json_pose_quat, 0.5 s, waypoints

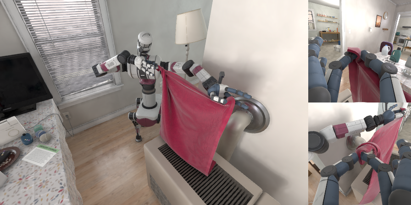R 591 197 1280, 15 97 -20, 99 -15 1, 0, tips 0 -10 144, 23 78 145, 0 5 147, -23 78 145. L 932 544 1277, 98 10 19, 10 -100 0, 0, tips 0 9 144, 23 -77 145, 0 -4 147, -23 -78 145. Camera 1455 345 1615, -80 -16 -57, -18 98 -3
{"right": {"position": [0.591, 0.197, 1.280], "rotation": [0.410, -0.586, -0.505, -0.483], "gripper": 0.000, "thumb": [0.000, -0.010, 0.144], "index": [0.023, 0.078, 0.145], "middle": [0.000, 0.005, 0.147], "ring": [-0.023, 0.078, 0.145]}, "left": {"position": [0.932, 0.544, 1.277], "rotation": [0.038, -0.636, -0.032, -0.770], "gripper": 0.000, "thumb": [0.000, 0.009, 0.144], "index": [0.023, -0.077, 0.145], "middle": [0.000, -0.004, 0.147], "ring": [-0.023, -0.078, 0.145]}}

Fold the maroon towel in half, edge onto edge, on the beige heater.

{"right": {"position": [0.593, 0.192, 1.274], "rotation": [0.407, -0.589, -0.508, -0.480], "thumb": [0.000, 0.017, 0.127], "middle": [0.000, -0.038, 0.112]}, "left": {"position": [0.935, 0.540, 1.271], "rotation": [0.035, -0.637, -0.029, -0.770], "thumb": [0.000, -0.020, 0.126], "index": [0.023, -0.078, 0.145], "middle": [0.000, 0.040, 0.111]}}
